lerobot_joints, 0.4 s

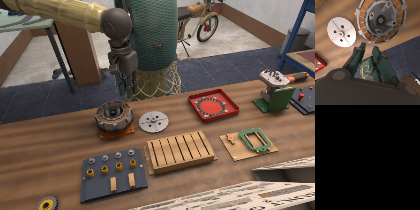R joints 134 49 54 110 -63 -82 -83, 675 -256 109, -1 1 -100, -73 -68 0, 20. Torso joints 457. Base. Camera 1266 -308 529, -73 20 -65, 29 96 -4
{"j1.pos": 134.5, "j2.pos": 49.5, "j3.pos": 54.1, "j4.pos": 109.8, "j5.pos": -63.4, "j6.pos": -81.9, "j7.pos": -83.4, "grip.pos": 18, "t1.pos": 456.7, "forward.pos": 0.0, "left.pos": 0.0, "turn_left.pos": 0.0}

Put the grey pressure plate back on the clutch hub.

{"j1.pos": 129.2, "j2.pos": 40.5, "j3.pos": 55.9, "j4.pos": 100.2, "j5.pos": -62.2, "j6.pos": -79.8, "j7.pos": -84.4, "grip.pos": 31, "t1.pos": 456.1, "forward.pos": 0.0, "left.pos": 0.0, "turn_left.pos": 0.0}
